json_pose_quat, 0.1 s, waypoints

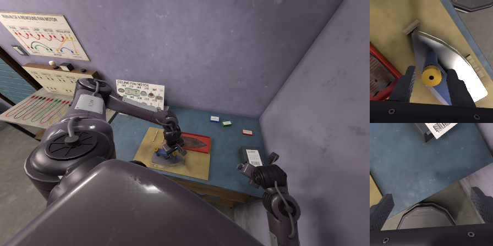R 433 -101 237, 34 0 -94, 0 -100 0, 110. L 345 290 138, 0 0 -100, -95 32 0, 44. Head 36 51. Camera 116 47 838, 51 37 -78, 59 -81 0
{"right": {"position": [0.433, -0.101, 0.237], "rotation": [0.000, -0.985, 0.000, -0.174], "gripper": 0.110}, "left": {"position": [0.345, 0.290, 0.138], "rotation": [0.000, 0.584, -0.812, 0.000], "gripper": 0.044}, "head": [0.629, 0.891]}

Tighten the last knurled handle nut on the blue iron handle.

{"right": {"rotation": [0.001, -0.985, 0.000, -0.170]}, "left": {"position": [0.345, 0.291, 0.139], "rotation": [-0.001, 0.586, -0.810, 0.000]}, "head": [0.611, 0.896]}
